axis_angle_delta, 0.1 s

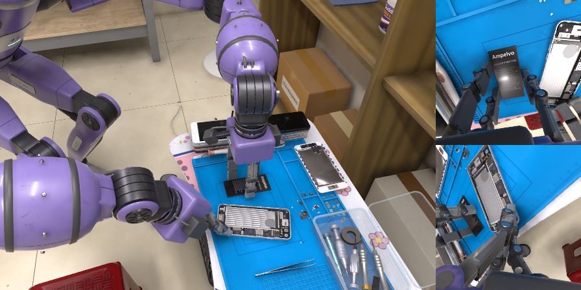R 737 -83 24, 26 52 -82, -23 -79 -57, 0. L 741 49 24, 0 0 -100, 67 -74 0, 46. Camera 958 -427 673, -37 60 -71, 86 51 -1

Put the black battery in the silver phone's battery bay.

right position: 0.0 0.0 -0.1; gripper: 0.0
left position: 0.0 0.0 0.3; gripper: 4.0
